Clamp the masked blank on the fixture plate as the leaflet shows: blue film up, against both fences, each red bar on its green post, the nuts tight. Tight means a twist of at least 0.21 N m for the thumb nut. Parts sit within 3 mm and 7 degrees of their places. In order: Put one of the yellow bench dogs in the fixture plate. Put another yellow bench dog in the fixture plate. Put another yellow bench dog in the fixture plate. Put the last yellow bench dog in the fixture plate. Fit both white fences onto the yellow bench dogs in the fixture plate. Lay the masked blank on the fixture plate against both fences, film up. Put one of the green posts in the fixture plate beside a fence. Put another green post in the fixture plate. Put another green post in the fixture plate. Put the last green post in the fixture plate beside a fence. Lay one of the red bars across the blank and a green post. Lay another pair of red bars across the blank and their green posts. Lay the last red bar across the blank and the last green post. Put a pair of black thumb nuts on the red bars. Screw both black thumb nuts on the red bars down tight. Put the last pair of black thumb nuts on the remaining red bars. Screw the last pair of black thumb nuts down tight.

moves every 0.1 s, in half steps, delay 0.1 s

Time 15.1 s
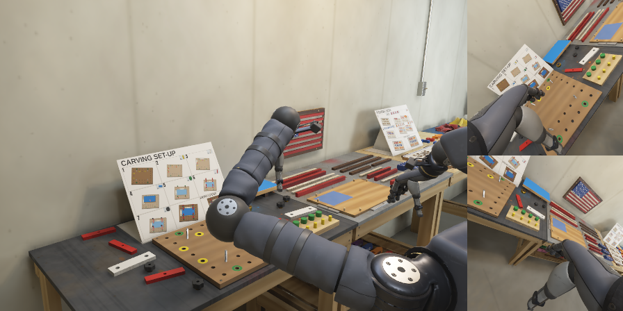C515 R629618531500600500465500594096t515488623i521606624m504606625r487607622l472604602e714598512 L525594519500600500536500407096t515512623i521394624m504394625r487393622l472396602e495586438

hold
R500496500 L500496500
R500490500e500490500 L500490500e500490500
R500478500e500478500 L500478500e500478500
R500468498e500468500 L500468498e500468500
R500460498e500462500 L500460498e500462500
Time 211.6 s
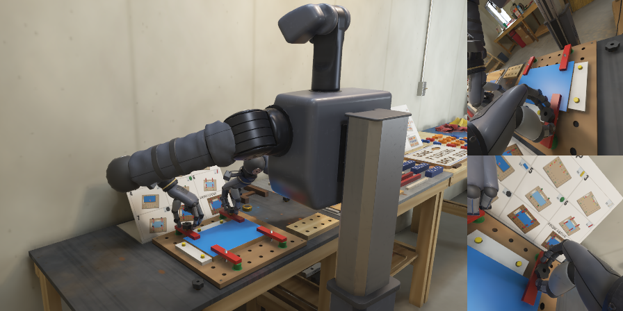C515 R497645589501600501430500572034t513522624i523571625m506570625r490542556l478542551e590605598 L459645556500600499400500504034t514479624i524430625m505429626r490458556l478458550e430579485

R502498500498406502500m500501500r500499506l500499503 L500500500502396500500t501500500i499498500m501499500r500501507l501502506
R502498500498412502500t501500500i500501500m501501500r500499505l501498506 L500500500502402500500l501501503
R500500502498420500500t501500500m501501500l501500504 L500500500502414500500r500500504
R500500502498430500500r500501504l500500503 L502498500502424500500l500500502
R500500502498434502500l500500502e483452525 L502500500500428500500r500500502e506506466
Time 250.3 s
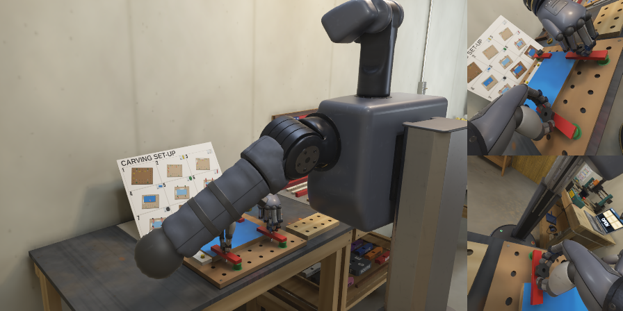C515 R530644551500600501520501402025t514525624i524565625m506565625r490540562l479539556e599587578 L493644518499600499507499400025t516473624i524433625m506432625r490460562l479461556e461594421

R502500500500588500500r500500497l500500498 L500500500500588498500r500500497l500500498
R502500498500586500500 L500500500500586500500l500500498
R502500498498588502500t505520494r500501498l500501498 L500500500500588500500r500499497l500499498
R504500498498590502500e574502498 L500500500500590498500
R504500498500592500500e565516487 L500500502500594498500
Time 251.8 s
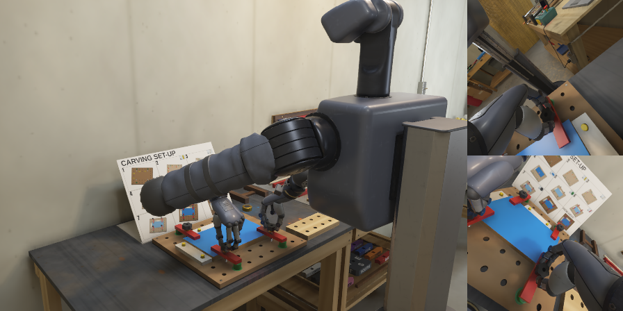C515 R530644551500600499431500572025t515527624i524566625m506566625r490542556l478542551e623617556 L492644518500600500442500581025t516473624i524434625m507433625r490458556l478458551e455585468

hold
Rt504517496r500501500 Lt498482495
R502498496500504500500t502508498i499494498m500495498 L504498498500504498500t499491498i499503499m500504499e498494504
R502498496500508500500t499500500i500501500m500501500r500499500 L504498498500510498500t500501500i500499500m500499500e499488512
R502498496500494500500t500498500i500502500m500502500r500499500 L504500498500496500500t500501500i500498500m500498500e492480502
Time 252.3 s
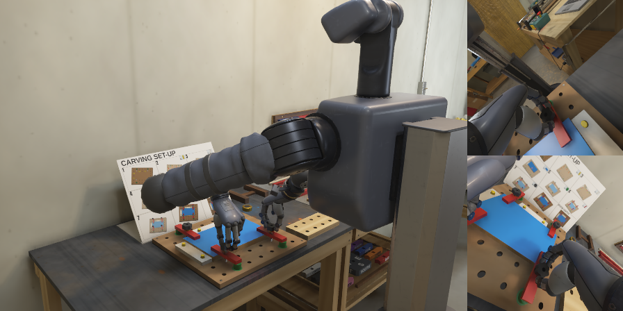C515 R530644551500600500435500576025t516526624i524566625m506566625r490543556l478542551e622618555 L492644518500600500446500584025t515474624i524434625m507433625r490457556l478458551e455584469

R502498498500468500500t500497500i500502500m500502500 L504500500500468500500t500502500i500497500m500497500e489486485
R500500498500436500500t500496500i500503500m500503500 L502500500500436500500t500503500i500496500m500496500
R500500498500410500500t500497500 L500500498500410500500
R500500498500396500500 L500500498502396500500m500499500
R500498500498392502500 L498500498502392500500
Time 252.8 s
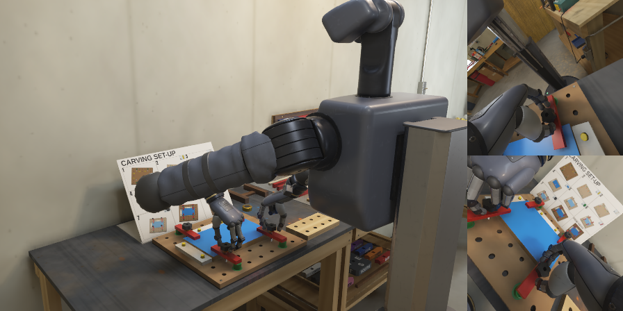C515 R531644551501600500409501543034t515522624i525571626m506571625r490542556l478542551e629611563 L493644518499600499416500555035t516478624i524430625m507428625r490457556l478458551e452582462

R500498502498396502500 L498498498502394498500i500499500r500502503l501502504
R500498502498402502500i500501500r500500501l500500501 L500498500502400498500t499500500
R500498502498406502500r500499504l500498504 L500500500502406500500r500502506l501503504
R500498502498410502500i499500500m500501500r500499503l500499503 L498500500502410500500l500501504
R498498500500412500500i499500500r500499506l501498505 L498500500502412500500
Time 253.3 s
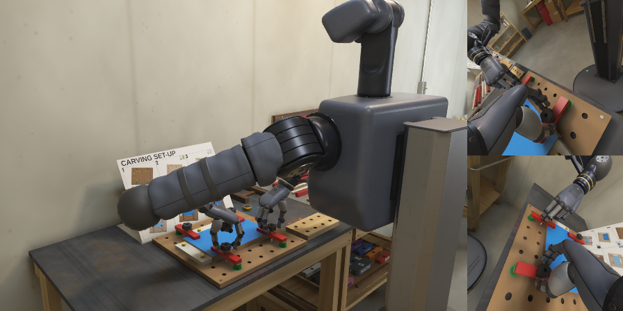C515 R531644551500600500413500451035t515522624i525572626m506571625r490542558l478541552e628594577 L493644518500600499407499463036t515479624i524428625m507428625r490459560l479461555e450580438

R498500500500414500500l500500503 L500500500500414500500r500500502l500499503
R500498500500414500500r500500504l500500503 L502498500500416500500r500500502l501500502e516516451
R500500500500414500500r500500502l500500502 L504498500502416500500r500500502e531548450
R500500500500410500500r500500502 L502500500502412502500r500500502e550578455
R500500500500406500500t500503500i500496500m500497500r500500502l501499502 L500500500500406502500t500496500i499503500m500503500l500500501e559590473
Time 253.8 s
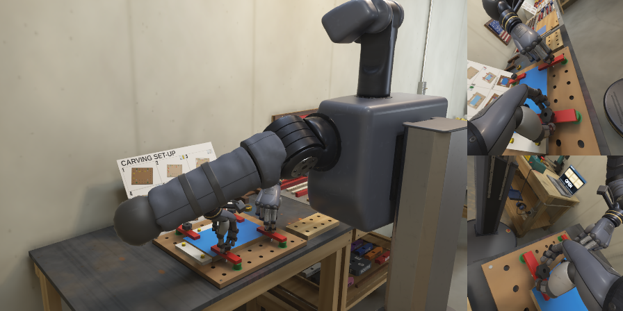C515 R530644551499600500476500403036t515522624i524572626m506572625r490541564l478540557e611590579 L493644518501600499463499407036t515479624i524428625m507428625r490460564l479461559e453583423

R500500500502400498500t500505500i500495500m500495500 L498500500500398502500t500495500i499505500m500505500
R500500500502398498500t500499500i500494500m500495500 L496498500500394502500t500495500m500505500
R498500500502412500500t500499500i500495500m500495500e427474486 L498498500500408502500t500496500i500505500m500500499
R498500498502434500500t499503500i500499500m500499500e446462495 L500500498500434504500t501497499i500501500m500502499
R500500500502482500500t500510499i500497499m500498499r500500499l500500499 L500500498500482504500t502489497i500504499m499506498r500500498l500499498
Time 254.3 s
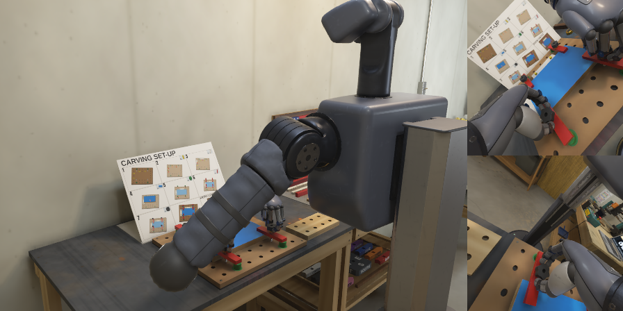C515 R530644551499600499561500421030t516521624i524566626m506567625r490540566l479539559e589585576 L493644518501600500549500413028t514475625i524433625m507431626r490460566l479461560e470607423

R502500502500534500500t500516497i499494498m500496498r500500497l501500497 L500500500498532502500t502483495i499507497m499510497r500500497l501500497
R502500500500572500500t500511497i499495498m500497498e551510517 L500500500498570500500i499508497l501500497
R502500498500590498500t502512497i499495498m500496498r500500497l501501497e573522516 L500500500498592500500t501482495i498509498m500509497r500500497l501499497
R502500498500596500500t503514496i499494498m500495498r500500497l500500497 L502500498500598500500r500500497l501499497
R502500500498594500500t504517496i499493498m500494498l500500498 L502500498502594500500t500482495
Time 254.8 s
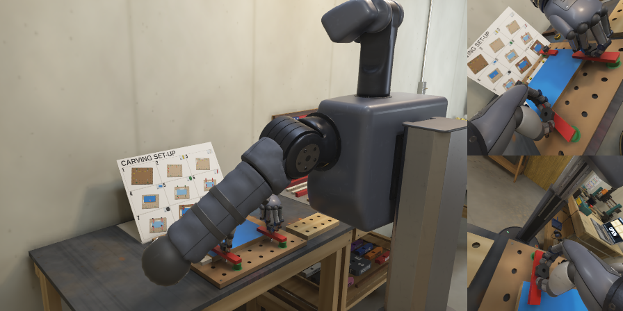C515 R530644551500600500532500405026t514524624i524565625m506566624r490540563l479539556e595584578 L493644518500600499519499402025t516473624i524433625m506433625r490460562l479461556e463598421

R502498500498590500500t504519495i499492498m500493498r500500497l500500498 L502500500502590498500r500499497l500500498
R502498498500588500500l500501498 L500500500500588498500e460442534
R502498498500586502500t505518495r500500497l500501498 L500500500500586498500r500499497l500500498
R502498500500586502500l500501498e574500500 L500500500500584500500e480484549
R504498498498588500500 L502500500500586500500
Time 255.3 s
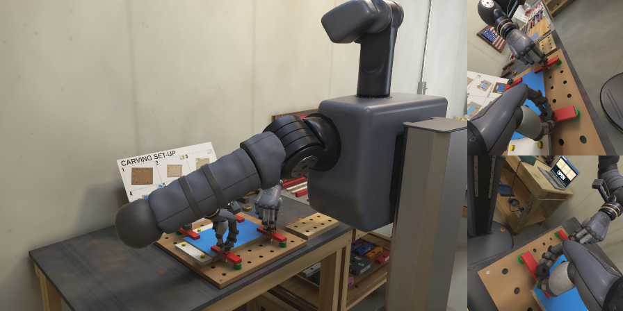C515 R530644551500600500458501409025t514525624i524565625m506566624r490540559l479540553e617589580 L493644518499600500445499416025t515473624i523433625m506433625r490459559l479460553e452583426

R504500496498592500500i498491497r499501499l500501499e565540473 L502500500500592498500r500499499l500499499
R504500496500596502500e557576447 L502500500500596498500
R504498498500598502500e541574442 L502500500500598500500
R504498498500600500500t505517496r500501499 L504500500498600500500r499499499l500499499
R502500498500602500500 L504500500498602500500
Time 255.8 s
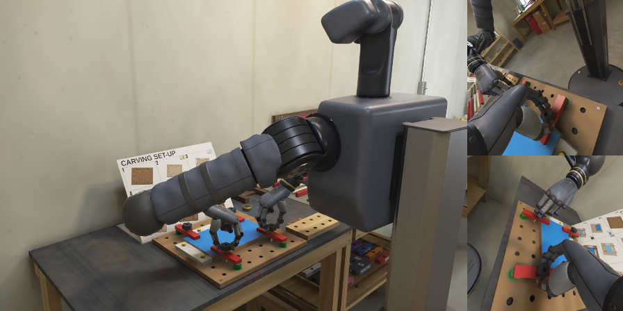C515 R530644551500600500402500481025t514526624i524566625m506567625r490541557l478541551e632600572 L492644518500600501400500495025t515473624i523433625m506433625r490458557l478459551e451585444

R502498498500602500500m499491496r500501499 L504500500500602502500
R502498496502602500500 L504500498500600502500
R502498496502598500500 L504500498498596502500e514488575
R502498496500564502500 L504500498498562502500
R502498498502526500500 L504500498498524500500t499481494m500507498
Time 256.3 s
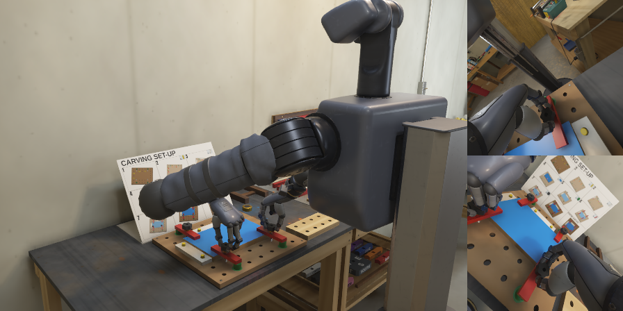C515 R530644551500600499426500567025t516527624i524567625m505566624r490542556l478541551e624617555 L492644518500600501437500577025t516474624i523434625m506433625r490457556l478458551e455586467

R502498498502506500500
L504500498
L504500498500500502500
Rt502513496i499491497m500494498r500501499 Lt499485496i499506498m500506498
R502498498500506500500t501505499i500497499m500498499r500501500 L504500498500506502500t500494498i500502499m500502499e498492506
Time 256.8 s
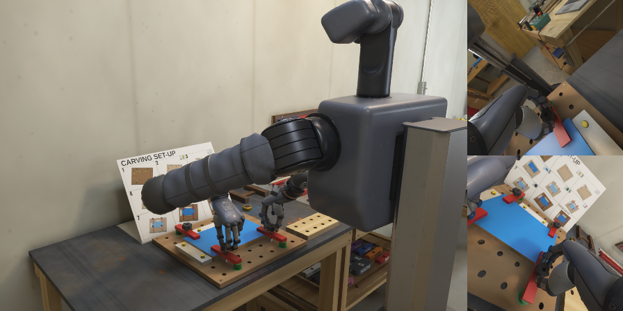C515 R530644551499600500434500575025t516527624i524567625m505566624r490542556l478541551e622619553 L492644518500600500445500584025t515473624i523434625m506433625r490457556l478458551e456585469

R502498498500508500500t500499500i500501500m500501500r500499500 L504500498500508500500t500501500i500499500m500499500e497484510
R502498498500488500500t500498500i500502500m500502500r500499500 L504500498500490500500t500502500i500498500m500498500e492484498
R502498498500460500500t500497500i499503500m500502500 L502500498500462500500t500502500i500497500m500496500e489492479
R500498498500428500500t500497500m500502500 L502500500500434502500t500502500i500496500m500496500
R500500498500404500500i500501500 L500500500500414500500t500502500
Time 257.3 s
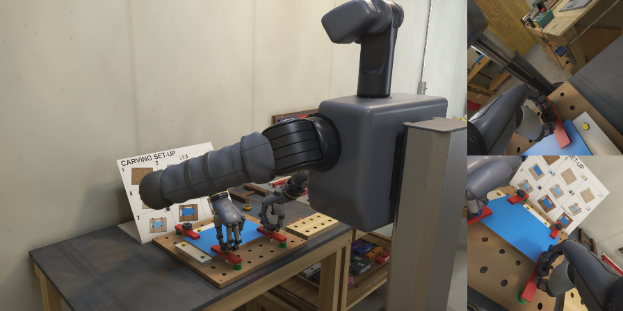C515 R531644551500600500426500568030t516525624i524570625m505569625r490542556l478541551e625618555 L493644518500600500437500578031t515477624i523432625m506431625r490457556l478458551e454582468

R500500500500396500500 L498500498502404500500
R500498500500394502500 L498500498502402500500
R500498500498398502500 L500500498500406500500r500502503l500501501
R500498502498404502500e481432555 L500500498500410500500i500499500r500502506l501502505
R500498504498406500500 L498500500502412500500m501500500r500502506l500502504
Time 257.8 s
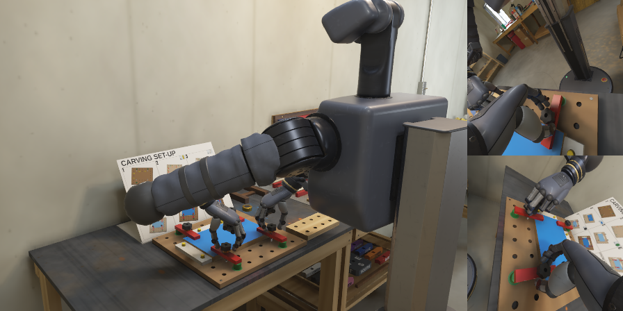C515 R530644550500600501402500480033t516523624i524571625m505571625r490542556l478541551e632600572 L493644518500600499400500503036t515479624i523429625m506428625r490458556l478458551e450583448

R500498504500406500500t500499500m501500500r500499502l500500503 L498498500502412500500r500500503l500500504
R500498500498404500500t499499500i500501500m501501500r500499506l500499503 L500498500502412500500r500500502l501501504
R500500498498404500500 L500500500502414500500r500500502l501501504
R500500498500406500500l501498503 L502500500502414500500e513506445
R500500500500406500500r500500502l501498503 L502500500502414500500r500500502e529538446
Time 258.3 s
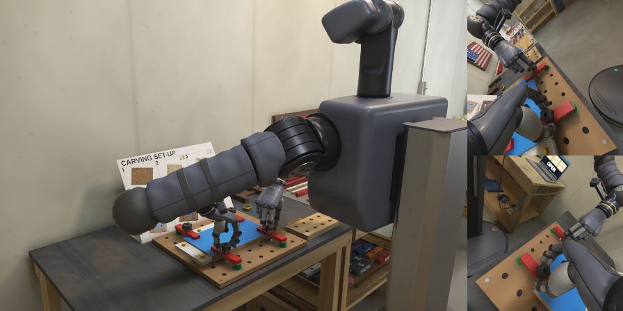C515 R531644551499600500454500411035t516522624i524572625m506571625r490540561l478541554e617591579 L493644518500600499430499429036t515479624i523428625m507428625r490460563l479461558e450579429

R500500500500406500500t500502500i500498500m500499500r500500504l501499505 L500500500502414502500r500500502e540560454
R500500500502404498500t500504500i500496500m500496500 L498500498500412502500
R500500500502402498500i500496500 L498498500500408502500t500498500i500501500m500501500r500500501e546572490
R498498500502412498500t499499500i500496500m500496500 L498498502500404502500t500495500i500504500m500505500
R498498498502428500500i500496500m500496501e439468491 L500500502500402502500
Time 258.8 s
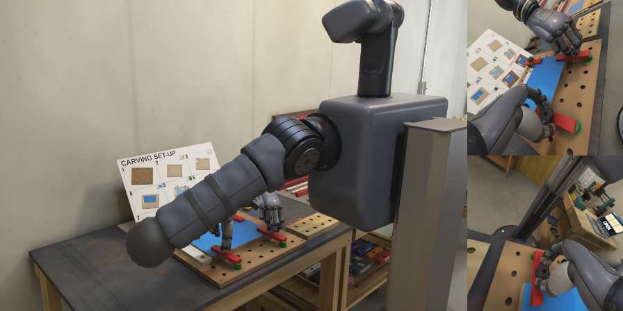C515 R531644551499600500541500409031t516523624i524568625m506568625r490541566l479539559e594587577 L493644518501600499505499400036t515479624i523428625m507428625r490460566l479461559e460593420

R500500498502454500500t499501500i500498501m500499501e462468498 L500500500500414502500t500496500i500504500m500505500
Rt500510498i499498499m500498499r500500499l500500499 L500498498500434502500t500501500i500504500m499500500
R502500502500514498500t501517496i499494498m500495497r500500497l500500497 L500500498498478504500i500502500
R502500500500542498500t501521494i499492497m500493496 L500502500498526504500t500494499m500504499
R502500498500568500500t502519495r500500497l501500497 L500502498498566502500t501486497i499505498m500508497r500500497l500499498
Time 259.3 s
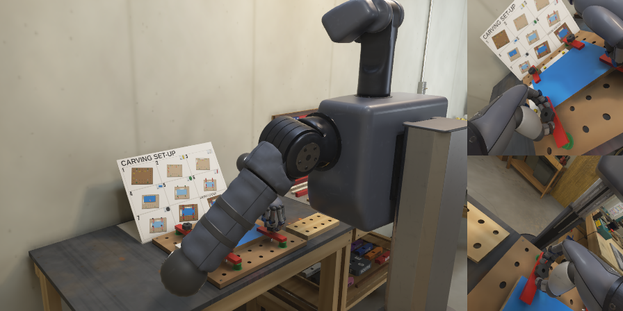C515 R530644551499600500567500426027t514524624i523565625m506566625r490541565l479539558e587582576 L493644518500600501563500422030t515476624i524432626m506431626r490460566l479461559e472610426

R502500498500588500500t504519495i499492498m500492497r500500497l501501497 L502500498498590500500t502480495i499509498m500510497l501500497
R502500498498596500500 L502500498500598500500i499509498r500500497l501499497
R502500500498594500500r500500497l500500498 L502500498500596498500t500482495i499510498m500510497r500500497l501499498
R502498500500590500500l500500498 L502498500500592498500l501500498
R502500500500584500500t505519495r500501497l500500498 L500498500502586498500r500500497l500500498e463446522
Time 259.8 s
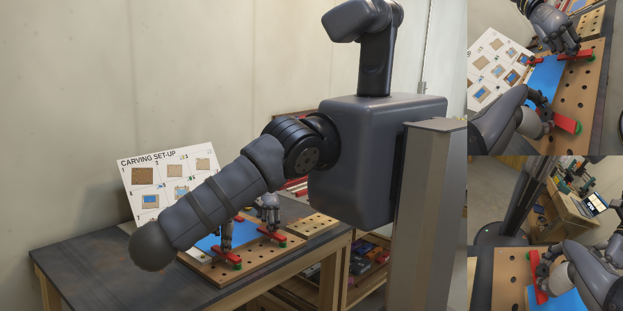C515 R530644551500600500497500400025t513525624i524565625m506565624r490541560l479540554e605588579 L493644518499600499490499400025t516473624i524433625m506432625r490460562l479460556e458591420

R504500498500582502500 L500498498502582498500m500510496l500500498
R504500498500584502500e574502500 L500500500500584498500t502481494r500499497l500500498
R504500500498586500500m499491497r499501498l500501499 L502500500500588500500
R504500498498588500500e561522483 L502498500500592500500r500499498l500499498
R504500498500592500500e556552463 L502500500500596500500
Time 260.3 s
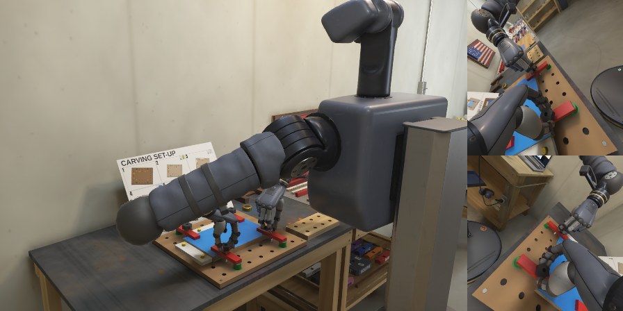C515 R530644551500600501433500426025t514526624i524565625m506566625r490541557l479540552e624590580 L492644518500600500427500432025t515473624i524434625m506433625r490459558l479460553e452584430

R504500498500596502500 L502500500500598500500t500487497i499506498m500507498r500499499
R504500498500600502500i498490497r500501499l500501500 L502498498498600500500t500485496m500508498r500499499l500499499
R504500498500600500500 L502498498498602500500t500483495i499507497m500508497
R502500498500600500500 L502500500500604500500t501481494i499508497m500510496r499499499e511498594
R502500498500602500500 L504498500500602500500i499508498
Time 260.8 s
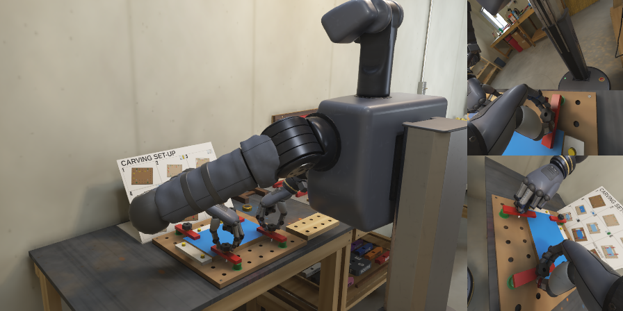C515 R530644551500600500401500514025t515527624i524566625m505566625r490543556l478542551e632604569 L492644518500600500403500526025t515474624i524434625m506433625r490458556l478458551e453588452

R502500498500600500500 L504498498500600502500m500509497e512482583
R504498496500574500500 L502498498498576502500t501480494r500499500e505474562
R504498496502536500500 L502498498498534502500
hold
Lt500486497i499505499m500506498
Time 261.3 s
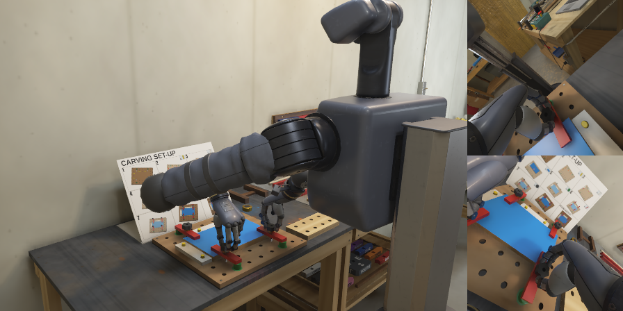C515 R530644551500600499433500575025t516527624i524567625m505566625r490543556l478542551e622617556 L492644518500600500445500583025t516474624i524434625m506434625r490457556l478458551e455584469

Rt502516496m500491497 L502498498500500500500
R502498498500504500500t501508499i499495499m500496499 L502498498500504500500t500493498i500502499m500503499
R502498498500510500500t500499500i500501500m500500499 L502498498500510500500t500500499i500500499m500500499e498488508
R502500498500496500500t500499500i500502500m500501500 L502498498500496500500t500501500i500499500m500499500e492480502
R502500498500468500500t500497500i500502500m500502500 L502498500500468502500t500502500i500497500m500497500e487484485
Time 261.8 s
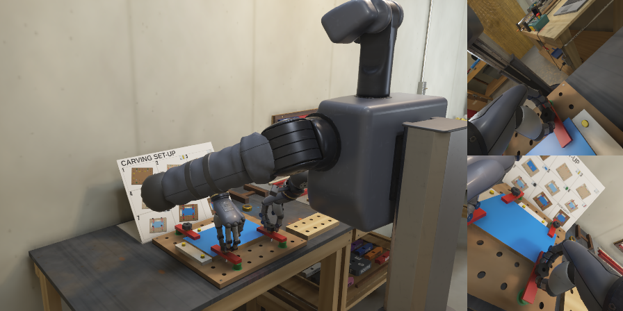C515 R530644551500600500436500577027t515526624i524568626m505567625r490543556l478542551e621618555 L493644518500600500448500585027t516476624i524434625m506433625r490457556l478458551e455583470

R502500498500438500500t500497500i500502500m500503500 L502500500500436502500t500502500i500496500m500496500
R500500498500412500500i500502500m500502500 L500500498502408500500t500502500
R500498498498398500500 L498500498502394500500
R500498498498394502500 L498500498500390500500
R500498500498396502500 L500500500502392498500i500499500m500499500r500502503l501502504
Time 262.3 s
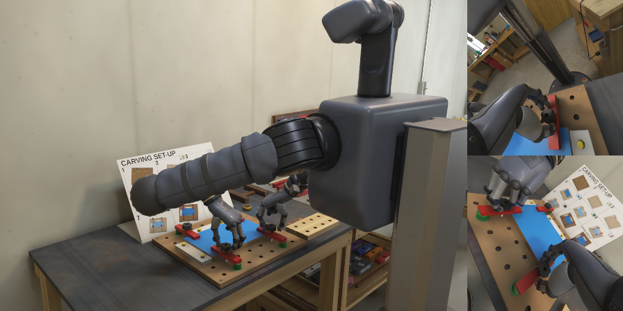C515 R531645550501600500403501525034t515523624i524571626m505571625r490543556l478542551e631607566 L493644518499600500407499537035t515479624i524430625m506429625r490457556l478458551e451582457

R500498504498402502500e487428555 L500500500502398500500i500499501r500501503l500501503
R500496504498408502500 L498500500502404500500r500502506l501502506
R500498502498412502500m500501500r500499502l500499502 L498500500502408500500l500500503
R500498500498414500500i500501500m501501500r500499504l501498503 L500500498502410500500l500500503
R498498500500416500500t500499500r500497505l501498505 L502500498502412500500r500500502l500500502e511500441
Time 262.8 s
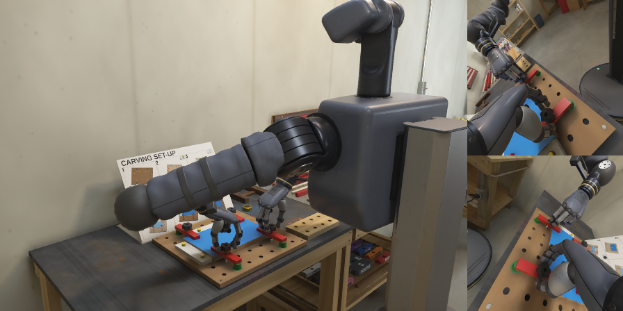C515 R531644551500600500421500439034t515522624i524571626m505571625r490542556l478541551e626591579 L493644518499600499416499446036t515479624i524428626m506428625r490459562l478460556e449579434

R498498500500416500500r500499506l500499503 L502500500502416500500r500500502e521526447
R500500500500414500500r500500504l500500502 L502500500502414500500i500499500r500500502e536554452
R500500500500410500500m500501500r500500504l500500502 L500500500502408502500r500500502l501500501e550578459
R500500500500404500500t500503500i500495500m500496500r500500503l501500504 L498498500500402502500t500496500i500505500m500504500
R500500500502400500500t500504500i500494500m500495500 L498498500500394502500t500495500i500506500e564596503
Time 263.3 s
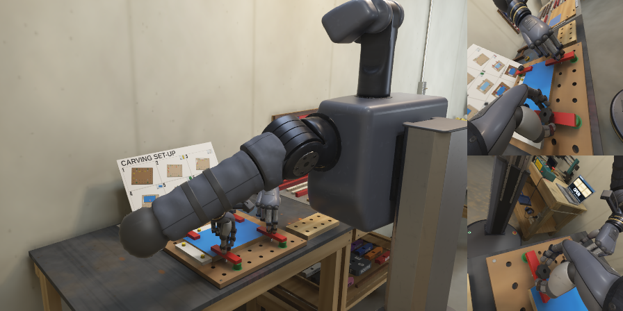C515 R531644551499600500490500400036t515522624i524572626m506572625r490541564l478539557e607588579 L493645518500600499482499402036t515479624i524428626m506428625r490459565l478460559e457588421

R500500500502398500500t500501500i500494500m500495500r500500501 L498498502502394502500t500495500i500506500m500501500
R500500500502414498500t499499500i500495500m500495500 L498500500500410502500t500496500i500502500m500499500
R498500498502440498500t499504499i500498499m500499499 L498500498498436504500t500496500
R498500500502488500500t500513497i499496498m500497498r500500497l500500498 L500500498498488504500t500494499i499505499m500504499
R500500500502536500500t501515497i499495498m500496498 L500500500500538502500t501487497i498510498m500508498r500500497l500500498
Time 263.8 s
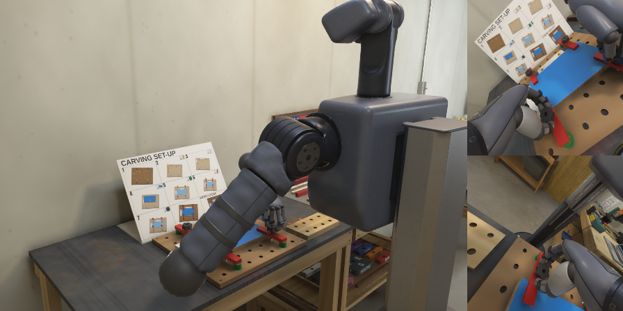C515 R530644551499600499565500424029t516522624i524565626m506566625r490540566l479539560e587584575 L493644518501600500561500421028t515474625i525432626m506429625r490459566l479460559e473611426

R502500500500572500500r500500497l501500497e553514515 L500500500500574502500t502482494i498513496m500510497
R502500498500590500500t502513497i499493498m500494498r500500497 L500500498498594500500t502481494r500500497l501500497
R502500498500594500500t502515497i499492498m500493498l501501498 L500500498498598500500t502480493i498513496m500509497r500500497
R502500500498592500500t503519495i499491497m499492497r500500497l500500498e585514512 L500500498500594498500t501480494l501499498
R502500500498590500500l500500498 L500500498502590498500r500500497l500500498e457434514
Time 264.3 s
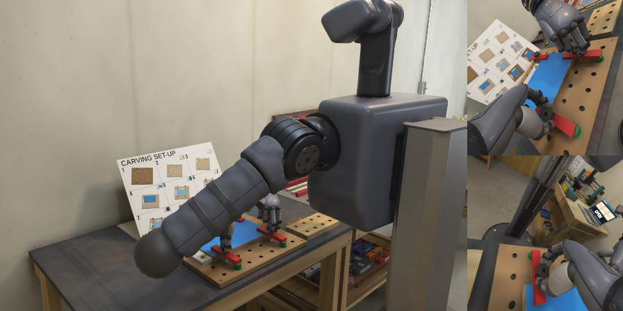C515 R530644551500600500509500400026t514525624i524564625m506565624r490540562l479540556e602588578 L493644518499600499501499400025t516473624i524434626m506432625r490459562l479460556e461594420

R502500500500586500500t504519495i498491498m500491497r500501497l500500498 L500500500502588498500
R502500500500584500500m500491497l500501498 L500498500500586500500t502480494r500499497l500500498
R502500500500586502500 L500500500500588500500
R504500500500588502500i499490497r500501498l500501498 L500500500500590498500r500499498l500499498
R504500498500590500500e559528477 L500498500500592498500
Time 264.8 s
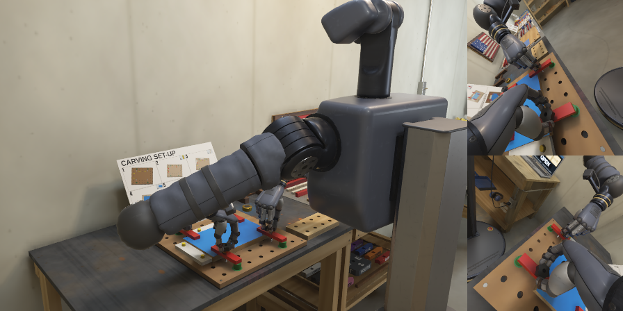C515 R530644551500600500434500425025t514525624i523565625m506566625r490541558l478541553e622591579 L493644518499600500427499431025t515473624i524434626m506432625r490459558l479460553e453585428

R504500498500592500500 L502500500500596500500r500499498l500499498
R504500498500596500500t505518496r499501499l500501499e534552458 L502500500500600500500t502483495i498511497m500507498
R504500498500598500500 L502500500500602500500t502481495i498512497m500508498r499499499l500499499
R504500498500600502500 L504500500498602500500t502480494e507500594
R504502498500600502500 L504500500498602502500t502479494
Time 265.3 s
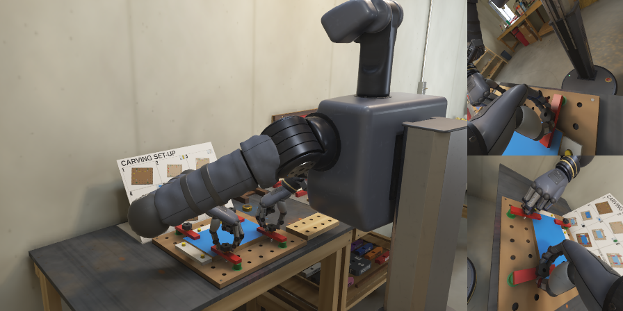C515 R530644551500600499400500503025t515526624i524565625m506566625r490542556l478542551e632602570 L492644518500600501401500515025t515473624i524435626m506433625r490458556l478459551e453589449

R502500498500600500500 L502500500500600502500t502479494r500499500
R502500498502594498500t504517495i497488496 L502500500500594500500e510476576
R504500496502560500500 L502500500498558500500t501481495i498511497m500506498
L502500498498520502500
Lt500485496i499509497m500504498
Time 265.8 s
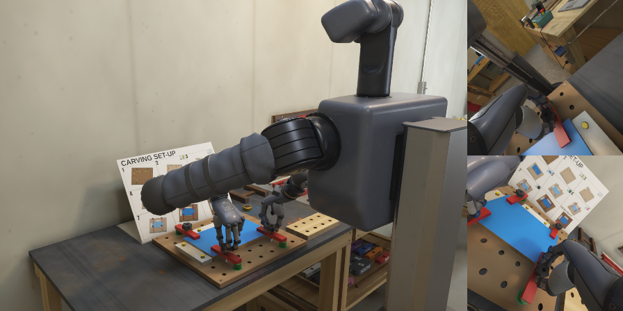C515 R530644551499600499433500574025t517526624i524566625m506566625r489543556l478542551e623617555 L492644518501600500444501583025t516474624i524435626m506433625r490457556l478458551e456585469

Lt499487497i499507498m500503499
R502500498500502498500t501513496i499490497m500492497 L502500498500502500500t499490497i499506498m500502499
R502500498500506498500t500504499i500497499m500497499 L502498498500506500500t500496500i499502500m500501500e496490506
R502500496500506500500t500499500i500501500m500501500 L504500500500506500500t501500500i500499500m500499500e494482508
R502500496500484500500t500498500i499502500m500502500 L502500500502484500500t501501500i500498500m500498500e490482495
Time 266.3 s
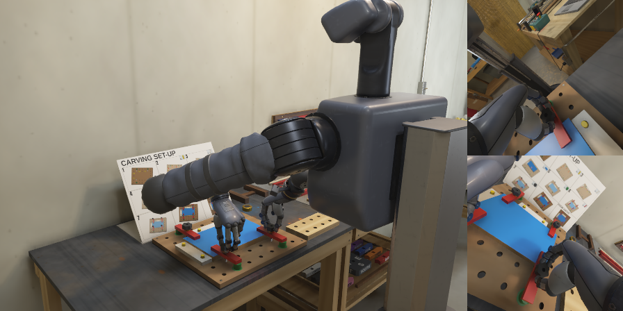C515 R530644551500600500435500576025t517526624i524566625m506566625r489543556l478542551e622618555 L492644518500600499446501584026t516475624i524435626m506433625r490457556l478458551e455584470

R502500498500456500500t500497500i499503500m500503500 L502500500502456500500t500502500i500497500m500496500
R502500498500426500500t500496500i500503500m500503500 L502500498500424500500t500504500i500496500m500495500
R500500498500404500500e550434568 L500500498500402500500t499504499i499494499m500497500r500502503l501502504
R500498498500394500500i500501500m500501500 L498500498500392500500r500501503l500501503
R500498500500394502500 L498498500500390500500t499499500i500498500r500502507l501502506
